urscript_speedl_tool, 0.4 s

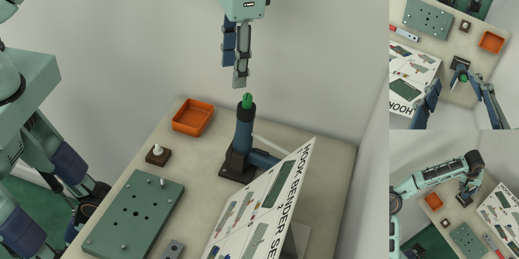R 74 466 665, -1 100 0, -22 0 97, 62. Base. Camera 791, 0 69 72, 100 0 0

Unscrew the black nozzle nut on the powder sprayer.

speedl(in_tool([-0.088, 0.042, 0.051, 0.02, 0.00, 1.12]), a=5)
rq_move(141)
set_base([0.000, 0.000, 0.000])
